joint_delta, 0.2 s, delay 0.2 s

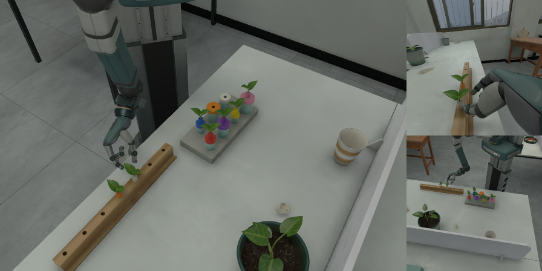R joints 28 85 114 -74 59, 479 -179 100, 67 23 -70, 32 -95 0, 15, tips 15 26 125, 15 68 126, 6 43 74. Torso joints 858. Base. Camera 1124 -114 938, -62 17 -76, 26 97 0

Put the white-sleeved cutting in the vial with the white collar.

R492506481514501501t500500500i500500500m500500500 B500500500
